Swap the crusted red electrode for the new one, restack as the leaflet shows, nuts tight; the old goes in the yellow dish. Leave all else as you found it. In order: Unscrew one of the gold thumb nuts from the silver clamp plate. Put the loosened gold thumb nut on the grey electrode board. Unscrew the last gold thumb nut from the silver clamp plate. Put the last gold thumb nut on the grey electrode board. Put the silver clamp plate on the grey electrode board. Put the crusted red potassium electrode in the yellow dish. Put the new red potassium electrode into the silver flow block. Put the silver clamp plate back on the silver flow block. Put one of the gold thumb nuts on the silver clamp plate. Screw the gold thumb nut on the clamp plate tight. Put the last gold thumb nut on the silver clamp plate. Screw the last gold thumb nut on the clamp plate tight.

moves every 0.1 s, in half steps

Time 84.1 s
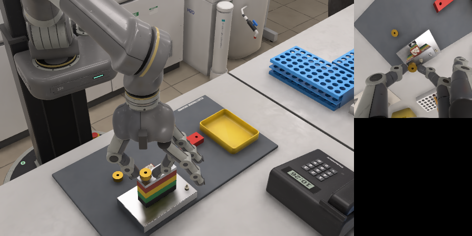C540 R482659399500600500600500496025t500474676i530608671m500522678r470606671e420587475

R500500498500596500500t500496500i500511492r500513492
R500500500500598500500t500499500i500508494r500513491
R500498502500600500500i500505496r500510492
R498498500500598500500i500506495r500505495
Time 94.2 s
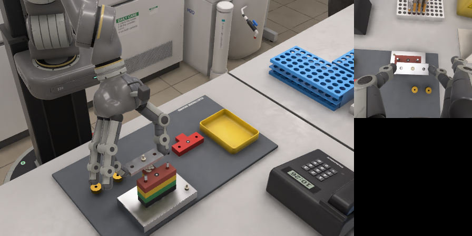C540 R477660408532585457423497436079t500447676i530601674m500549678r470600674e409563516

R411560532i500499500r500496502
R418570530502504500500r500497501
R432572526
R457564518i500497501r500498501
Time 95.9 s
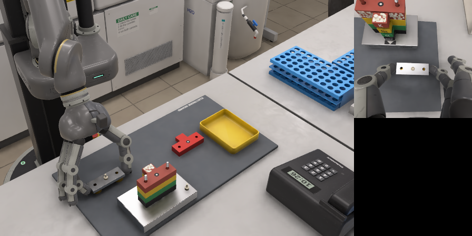C540 R457683415531585457422497437085t500444676i530595676m500552678r470595676e406563517

Rt500485501i500513493m500517500r500515492
Rt500485500i500520489r500517491
Ri500518490m500511500r500520487
R500490500i500517489r500515489
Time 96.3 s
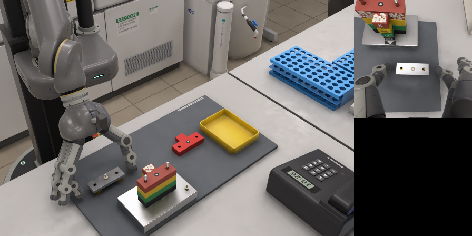C540 R457683415531585458422497437114t500430677i530614666m500567678r470613666e406563517

R500474500t500495499i500513490m500498500r500514489
R502466500t500505499m500489500
R506468497t500511499m500488500
R510474497498500500500t500513500m500488500
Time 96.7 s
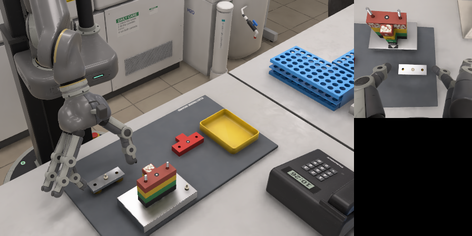C540 R458676415531585457422497438100t500435676i530622660m500558678r470624657e406562520

R514480497t500509500m500488500
R518482496t500506500m500488500
R520482494t500506500m500488500
R520482496498500498500t500508500m500488500
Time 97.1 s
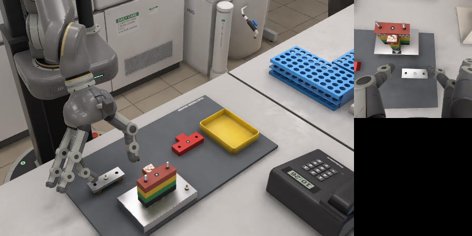C540 R462672414531584456422497438078t500443676i530621660m500544678r470625657e406562522

R520484498498498498500t500509500m500488500
R520484496t500510500m500490500
R518484494498498500500t500512500m500495500
R518484496t500512500m500496500
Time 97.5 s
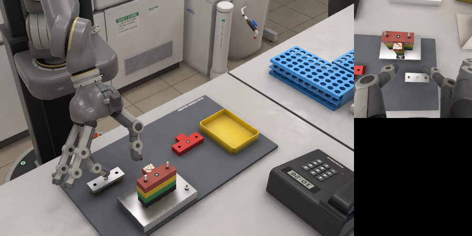C540 R466669413532584456423496437056t500454676i530621660m500533678r470625657e407562522

R520484498t500512500m500498500
R522484496498500498500t500501500m500497500
R520484494t500503499i500502498m500493498r500497502
R520484496498498500500t500505500i500503497m500501500r500500499
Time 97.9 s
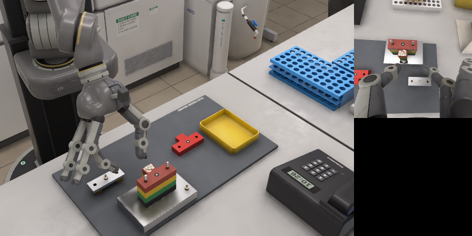C540 R470665413533583455423496436045t500460676i530621661m500528677r470623658e407562522

R520484496498498500500t500504499i500503497m500498499r500501500
R520484496498498498500t500501500i500504496m500503501
R520484496498498498500t500501500m500500501
R522486496t500504499i500503498m500495499r500497503
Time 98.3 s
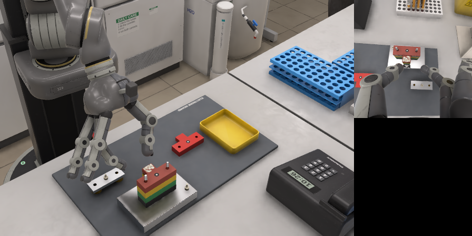C540 R475662412534582454424495435043t500464676i530620661m500530678r470624657e408562522

R522486496498500500500t500500501i500505496m500501500r500501500
R520488494t500502500
R522488494m500504501r500501499
R522494496498498498500
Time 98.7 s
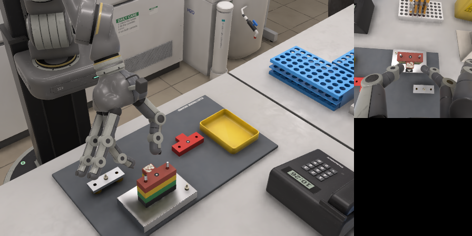C540 R480659411534582453424494435042t500465676i530623658m500531678r470623658e409562521

R518500496t500501500
R512504499r500503497
R506504499
hold
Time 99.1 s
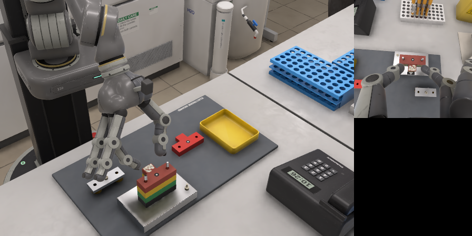C540 R482660410534581453424494435042t500466676i530623658m500531678r470622659e410563519

hold
hold
R500512500m500499500r500502498
R500524500500500502500t500504499i500500499m500493498r500501499
R500528500t500503500i500501499m500498500r500502498
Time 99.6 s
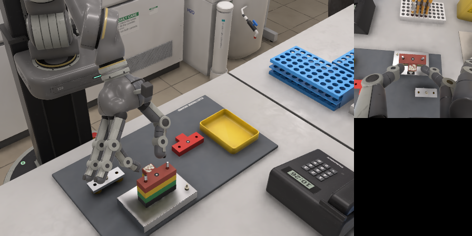C540 R482662410534581453424494435040t500467676i530623659m500529678r470622660e410563518

R500526502t500504500i500501499m500494499r500502498
R500522500t500502501i500504496m500499501r500503497
R500516498t500509500m500490500e495502488
R500510500t500506500m500498500
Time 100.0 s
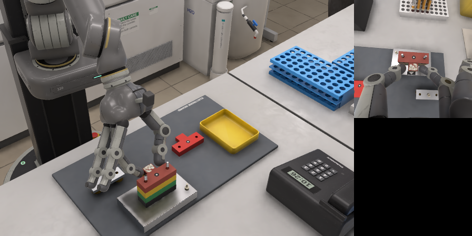C540 R482667410534582453424494435033t500470676i530621660m500526678r470621661e411564516

Rt500506498i500502498m500491497r500502498
Rt500511497i500498501m500483494r500498501
Rt500513496i500495504m500478492r500495504
Rt500513496i500494505r500494505
